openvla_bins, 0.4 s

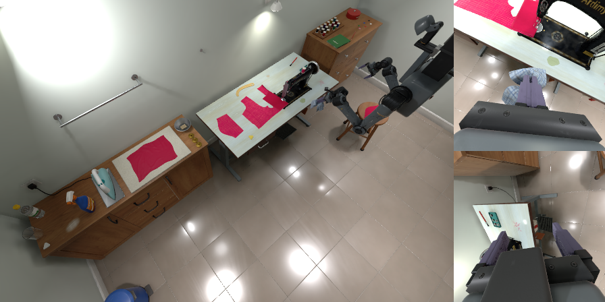R 1232 -710 1973, -31 5 95, 57 81 14, 94. L 789 -430 1862, -47 11 88, 56 -74 39, 3. Base. Camera 1604, -3 -48 -88

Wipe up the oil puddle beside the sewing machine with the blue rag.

128 128 128 128 128 128 255 128 128 128 128 128 128 0 128 128 128
